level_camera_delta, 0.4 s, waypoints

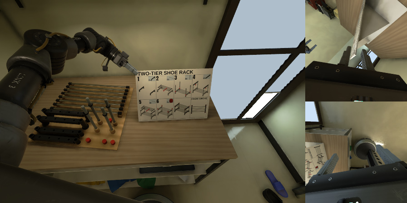R 482 311 155, 0 100 0, 35 0 -94, 110. L -89 446 589, 77 57 -29, -5 50 87, 30. Head 13 49. Camera 705, 0 76 65, 100 0 0

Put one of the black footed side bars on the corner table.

R500500500 L533525487500500500500
